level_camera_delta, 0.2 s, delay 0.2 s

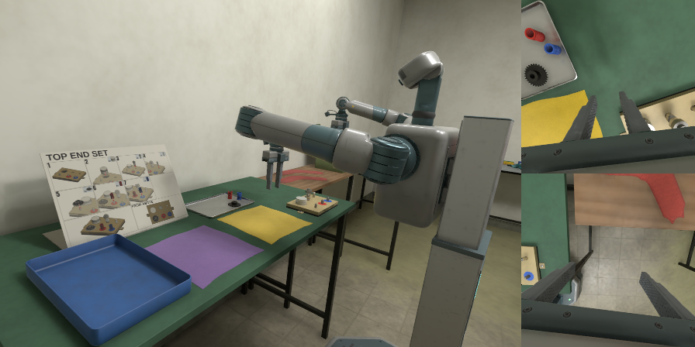R 454 216 1682, 0 100 0, 67 0 75, 128. L 87 361 1323, 0 100 0, 74 -1 67, 45. Base. Camera 448, 2 23 97, 100 -8 0

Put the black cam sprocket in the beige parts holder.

R500500500500500500500 L393515456499500501504 B500500500
